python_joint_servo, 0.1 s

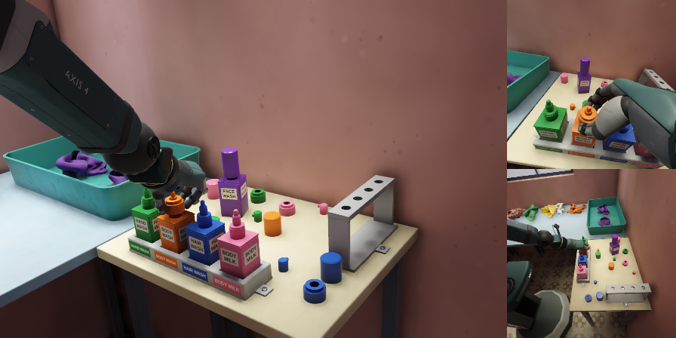R joints -23 2 130 0 47, 508 227 916, 12 53 -84, 97 -22 0, 30, tips 14 24 124, 24 69 125, 7 70 124. Torso joints 469. Base. Camera 7 -395 1269, 71 61 -35, 63 -78 -7
arm.servo_j([-0.400, 0.026, 2.272, 0.007, 0.825])
arm.gripper.move(0.030)
arm.move_thumb(0.014, 0.024, 0.124)
arm.move_index(0.024, 0.069, 0.125)
arm.move_middle(0.007, 0.070, 0.124)
torso.move(0.469)
base.move(0.000, 0.000, 0.000)

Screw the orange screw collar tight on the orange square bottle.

arm.servo_j([-0.403, 0.035, 2.243, 0.056, 0.758])
arm.gripper.move(0.016)
arm.move_thumb(0.015, 0.027, 0.124)
arm.move_index(0.024, 0.067, 0.125)
arm.move_middle(0.007, 0.069, 0.124)
